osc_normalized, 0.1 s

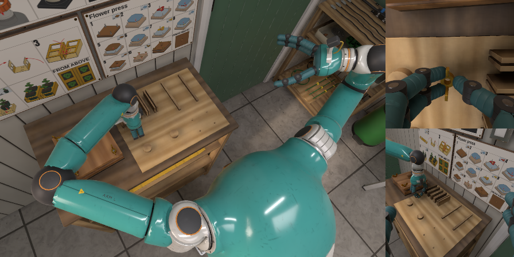R 317 -218 390, 66 67 -34, 74 -65 15, 126, tips 0 -75 146, 12 74 147, -12 74 147. L 485 195 45, -4 0 -100, 100 -7 -4, 6, tips 0 12 145, 12 -11 146, -12 -11 146. Base. Camera 83 292 892, 32 -31 -89, -54 -84 10

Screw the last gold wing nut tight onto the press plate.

[0.000, 0.000, 0.000, 0.000, 0.000, 0.000, -1.00, 0.000, 0.000, 0.000, 0.000, 0.000, 0.000, 0.000, 0.000, 0.000, 0.000, -0.001, 0.005, 0.000, 0.000, 0.000, 1.00, 0.000, 0.000, 0.000, 0.000, 0.000, 0.000, 0.000, 0.000, 0.000, 0.000, 0.000, 0.000]
